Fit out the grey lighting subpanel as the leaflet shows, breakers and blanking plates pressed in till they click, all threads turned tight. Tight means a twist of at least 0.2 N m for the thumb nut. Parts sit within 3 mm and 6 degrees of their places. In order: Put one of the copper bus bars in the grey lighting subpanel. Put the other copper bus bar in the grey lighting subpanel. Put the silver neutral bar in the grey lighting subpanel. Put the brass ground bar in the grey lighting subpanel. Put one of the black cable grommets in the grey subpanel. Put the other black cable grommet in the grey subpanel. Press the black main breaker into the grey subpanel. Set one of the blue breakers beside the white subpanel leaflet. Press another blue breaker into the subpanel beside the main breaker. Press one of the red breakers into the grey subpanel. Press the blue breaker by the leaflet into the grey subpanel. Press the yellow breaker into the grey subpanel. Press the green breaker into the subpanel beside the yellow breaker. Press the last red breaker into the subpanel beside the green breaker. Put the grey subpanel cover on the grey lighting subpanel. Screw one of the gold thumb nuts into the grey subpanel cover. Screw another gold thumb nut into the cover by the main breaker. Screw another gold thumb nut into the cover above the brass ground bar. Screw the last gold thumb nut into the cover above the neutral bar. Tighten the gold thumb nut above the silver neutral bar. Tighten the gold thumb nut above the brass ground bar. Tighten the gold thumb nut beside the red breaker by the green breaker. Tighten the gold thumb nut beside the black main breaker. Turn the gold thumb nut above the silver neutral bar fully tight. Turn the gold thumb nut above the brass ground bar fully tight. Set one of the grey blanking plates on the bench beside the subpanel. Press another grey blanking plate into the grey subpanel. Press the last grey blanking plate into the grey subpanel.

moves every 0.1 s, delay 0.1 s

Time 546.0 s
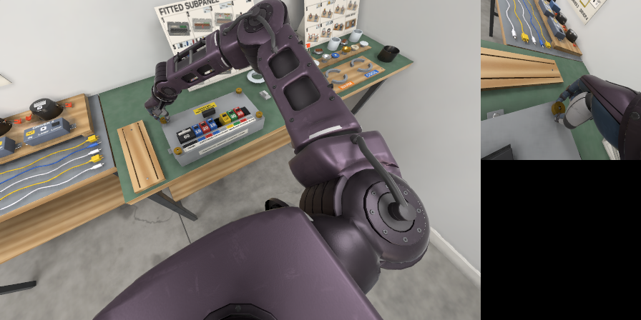C562 R427610350500600499407500538008t505525603i515553605m506538553r492536547l482535543e509537332

hold
hold
R500498501500506499500t517535481i505468482
R500499501500511499500
R500499501501513500500t518536481
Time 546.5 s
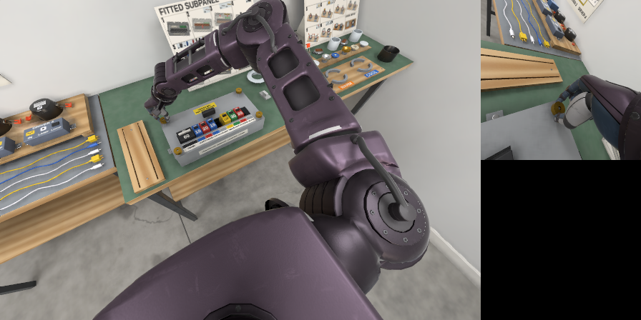C562 R427610350500600499409501542008t505525603i515553605m506538553r491536547l482535542e508536331

R500498501501513500500
R501498501500513499500t520536480
R501499501500512499500
R501499501501511499500t522536481i505470483
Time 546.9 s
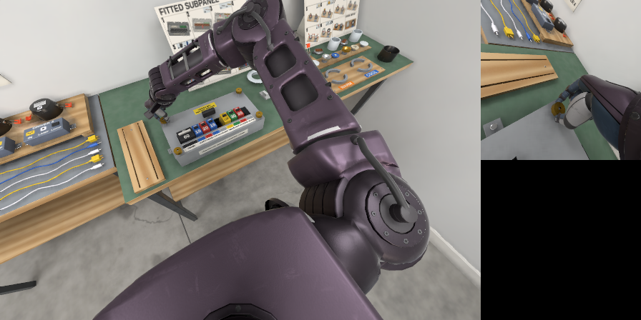C562 R427610351500600499417501556007t503525603i515552605m506538553r491536547l482535542e506535331

R501498501501511500500
R501498501500508500500
Rt523535481i504471484
hold
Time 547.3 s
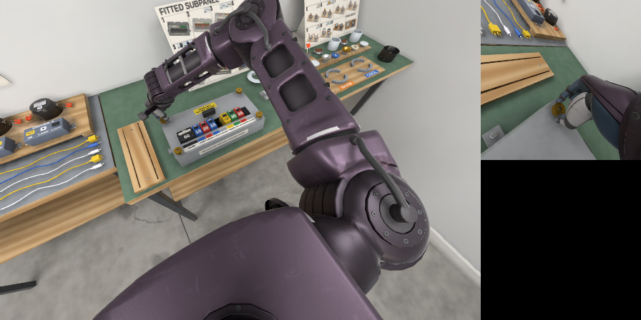C562 R427610350500600499423500564007t501525603i515551605m506538553r491536547l482535542e506535331

R502498501501502499500t524535482i504472485
hold
hold
R502498501500506499500
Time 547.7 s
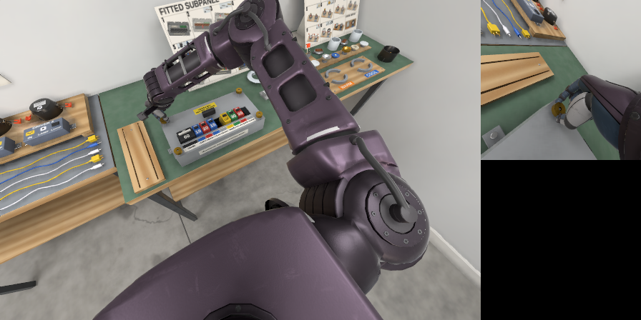C562 R427610350500600499423500564007t502525603i515551605m506538553r491536547l482535542e506535330

R501498501500510500500
R501498501501512500500
R502498501501512499500
R502498501501512499500
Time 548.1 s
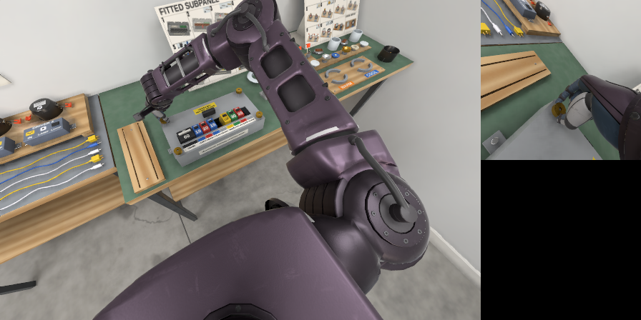C562 R427610350500600499431500573006t500526602i516551605m506538553r491536547l482535542e504535330

R502498501500512499500t525533483
R502498501500511499500i504474486
R502498501500510499500t526532484i503474486
R503498501i503475487
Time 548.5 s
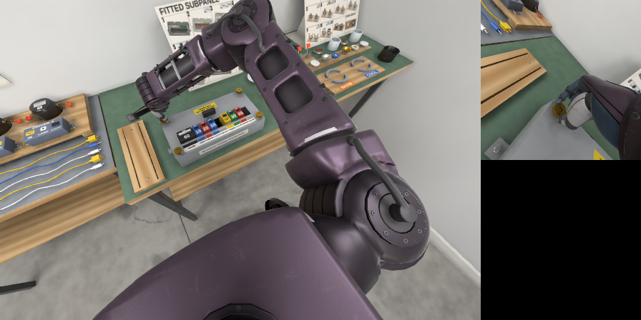C562 R427610350500600499441500581005t498526602i515550604m506538553r491536547l482535542e502536329

hold
hold
R503498501501507499500t527531485i503476487
R503498501501510499500
R503498501500512499500e495505499
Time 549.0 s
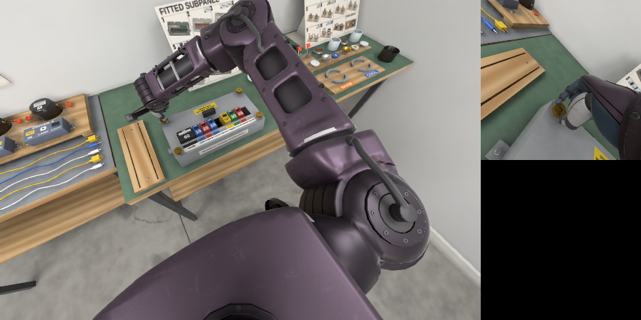C562 R427610350499600500445500583005t498526602i516550604m506538553r491536547l482535542e501536329

R503498501500512499500
R503498501500513499500e495508499
R503498501501513499500t528532485i503475487
R504498501500512499500t528533484e496510500
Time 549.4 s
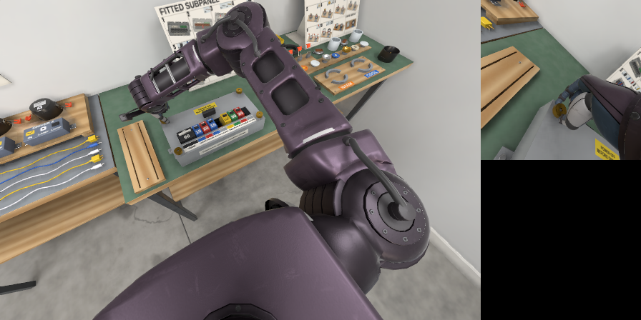C562 R426610350499600499457500590004t496527601i516549604m506538553r491536547l482535542e500538329

R504498501500510498500e498509500
R504497501500507498500
Rt520529489i503475486
Rt520528490i503475487
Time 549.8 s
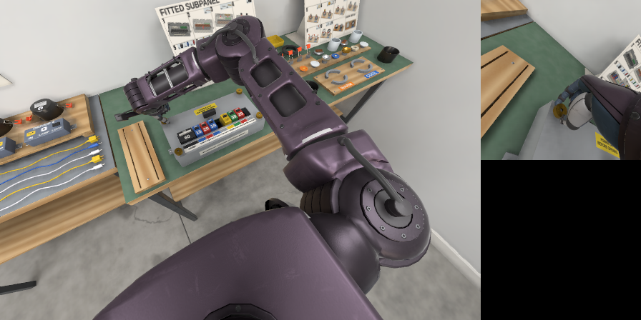C562 R426611350499600500465500594003t495527601i516547604m506538553r491536547l482535542e499542329

Rt520527492i502477489
Rt521524494i502480490
R506498500500498499500t521519497i501484493
R506498500500490499500t521514499i500489495
